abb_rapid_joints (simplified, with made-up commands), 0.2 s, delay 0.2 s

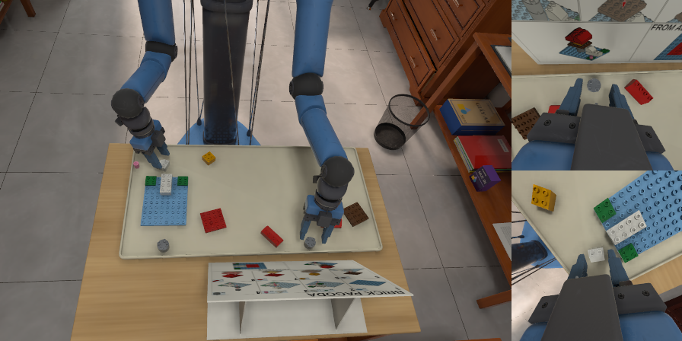R joints 10 -9 120 17 -106 -72, 392 -210 55, 12 26 -96, 92 -39 1, 41. L joints 3 24 80 6 -82 -15, 661 226 70, 38 -8 -92, -22 -98 0, 52. Torso joints 691. Base. Camera 986 -70 949, -52 14 -84, 8 99 12
T_ROB_R: MoveAbsJ [10.5,-8.9,119.6,16.9,-106.1,-72.5], v10, fine, tool0;
T_ROB_R: g_MoveTo 41.0;
T_ROB_L: MoveAbsJ [3.3,23.8,79.7,6.0,-81.6,-15.5], v10, fine, tool0;
T_ROB_L: g_MoveTo 51.5;
Set_torso [691.2];
Set_base [0.0,0.0,0.0];

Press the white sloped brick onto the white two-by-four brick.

T_ROB_R: MoveAbsJ [10.4,-8.8,119.5,16.9,-106.0,-72.4], v10, fine, tool0;
T_ROB_L: MoveAbsJ [3.7,23.5,77.6,6.2,-78.8,-15.7], v50, fine, tool0;
Set_base [0.0,-0.1,0.0];
